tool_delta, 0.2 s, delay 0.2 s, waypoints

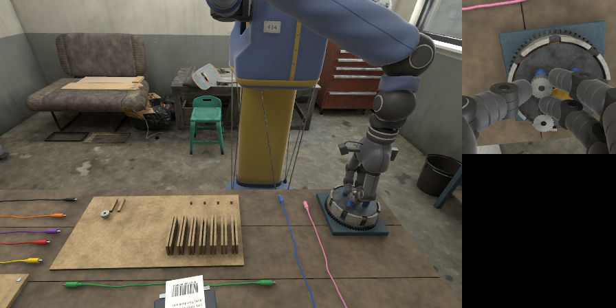R 356 462 485, 0 100 -1, 17 1 99, 11, tips 0 -18 176, 15 19 178, -15 11 176. Base. Camera 579, 1 57 82, 100 -1 0

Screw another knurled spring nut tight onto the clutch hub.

R506499500500501592489t500505498i500493498m500498499 B500500500
